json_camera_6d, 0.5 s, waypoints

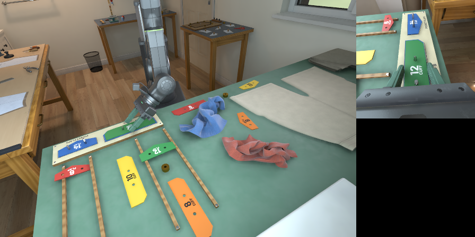R -200 25 793, -66 74 12, -45 -52 72, 54. Base. Camera 1302, -8 -79 -61
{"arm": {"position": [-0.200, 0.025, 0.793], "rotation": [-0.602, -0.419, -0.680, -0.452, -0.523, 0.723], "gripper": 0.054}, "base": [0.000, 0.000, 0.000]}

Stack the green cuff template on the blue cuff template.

{"arm": {"position": [-0.200, 0.026, 0.793], "rotation": [-0.602, -0.419, -0.680, -0.453, -0.522, 0.723], "gripper": 0.065}, "base": [0.000, 0.000, 0.000]}
